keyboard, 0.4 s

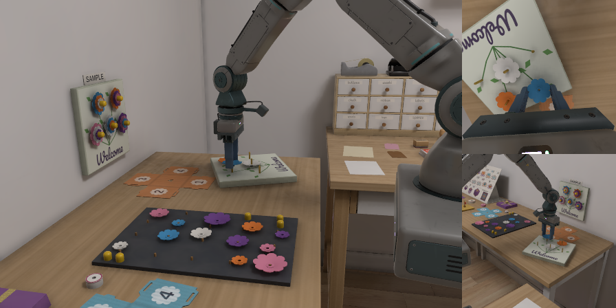R -5 322 1022, 0 100 1, -23 1 -97, 45. Base. Camera 1175, -1 28 96, 100 2 0

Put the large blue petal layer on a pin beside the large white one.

> f13 x1
